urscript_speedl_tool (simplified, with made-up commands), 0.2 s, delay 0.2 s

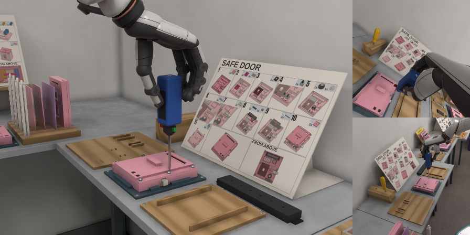R -13 153 804, 13 99 10, 80 -16 57, 37, tips 24 38 177, 30 95 177, 5 96 177, -18 91 173, -39 94 155. Base. Camera 362, 0 25 97, 100 -1 0

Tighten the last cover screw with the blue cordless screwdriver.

speedl(in_tool([0.043, 0.008, -0.033, 0.00, -0.01, 0.09]), a=5)
rq_move(214)
set_thumb([0.000, 0.000, 0.000])
set_index([0.000, 0.000, 0.000])
set_middle([0.000, 0.000, 0.000])
set_ring([0.000, 0.000, 0.000])
set_little([0.000, 0.000, 0.000])
set_base([0.000, 0.000, 0.00])
